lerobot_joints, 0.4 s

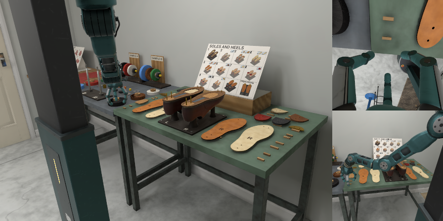R joints -56 40 55 7 -56 169, 392 485 68, 1 0 -100, -43 -91 0, 71, tips 0 -44 153, 38 22 152, -38 22 152. Torso joints 732. Base. Camera -399 -828 553, 63 69 -35, 72 -69 -6
{"j1.pos": -55.8, "j2.pos": 39.9, "j3.pos": 55.4, "j4.pos": 7.0, "j5.pos": -55.9, "j6.pos": 169.1, "grip.pos": 48, "thumb_x.pos": 0.0, "thumb_y.pos": -43.6, "thumb_z.pos": 152.6, "index_x.pos": 37.9, "index_y.pos": 21.9, "index_z.pos": 152.2, "middle_x.pos": -37.9, "middle_y.pos": 21.9, "middle_z.pos": 152.1, "t1.pos": 731.7, "forward.pos": 0.0, "left.pos": 0.0, "turn_left.pos": 0.0}

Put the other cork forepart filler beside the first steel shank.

{"j1.pos": -55.9, "j2.pos": 39.6, "j3.pos": 56.1, "j4.pos": 6.8, "j5.pos": -56.2, "j6.pos": 169.3, "grip.pos": 48, "thumb_x.pos": 0.0, "thumb_y.pos": -43.7, "thumb_z.pos": 152.6, "index_x.pos": 38.3, "index_y.pos": 21.5, "index_z.pos": 152.2, "middle_x.pos": -38.3, "middle_y.pos": 21.5, "middle_z.pos": 152.1, "t1.pos": 731.7, "forward.pos": 98.4, "left.pos": -0.2, "turn_left.pos": -0.3}
